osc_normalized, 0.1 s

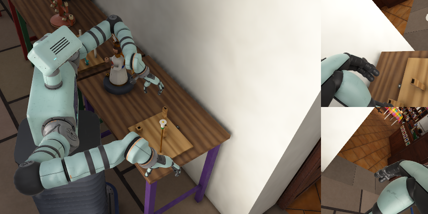R 374 -423 490, 0 0 -100, 100 0 0, 81, tips 13 -10 103, 18 89 104, 3 90 105. L 428 136 323, -1 2 -100, -99 14 1, 50, tips 12 -8 104, 20 -71 105, 6 -71 105. Base. Camera 221 -992 1433, 15 67 -73, 99 -15 6

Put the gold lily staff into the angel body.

[0.000, 0.000, 0.000, 0.000, 0.000, 0.000, -1.00, 0.000, 0.000, 0.000, 0.000, 0.000, 0.000, 0.000, 0.000, 0.000, 0.030, -0.151, 0.002, -0.004, -0.014, -0.023, -0.25, 0.000, 0.000, 0.000, 0.000, 0.000, 0.000, 0.000, 0.000, 0.000, 0.000, 0.000, 0.000]
